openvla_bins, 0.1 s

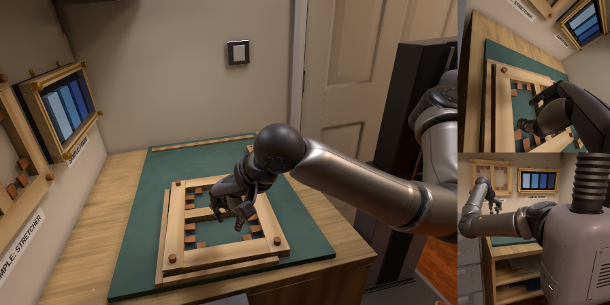R 0 131 481, 8 88 47, -78 -23 57, 17, tips 13 19 104, 13 60 106, 6 36 62, -8 34 56. Base. Camera 449, -8 -88 -46

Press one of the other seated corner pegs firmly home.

127 133 117 129 130 128 55 128 128 128 128 128 128 128 128 128 128 128 128 128 128 128
